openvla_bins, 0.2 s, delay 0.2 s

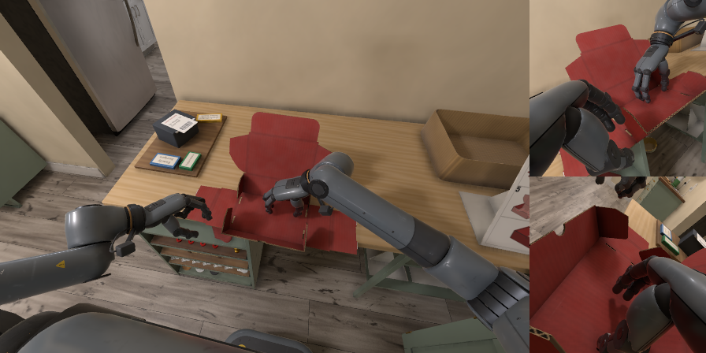R 56 102 673, 0 65 76, -97 -20 17, 60, tips 17 9 124, 27 85 124, 6 86 124, -13 41 67. L -166 121 572, 51 57 65, -49 81 -32, 34, tips 17 -21 124, 26 -72 124, 6 -72 125, -13 -40 66. Base. Head 12 50. Camera 1409, 0 -64 -77

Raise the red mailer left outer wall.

129 129 128 128 129 129 121 128 128 128 128 126 128 128 126 128 128 129 128 114 131 129 143 135 151 91 128 128 128 128 128 128 128 128 128 128 128 128 128 128 128 128 128
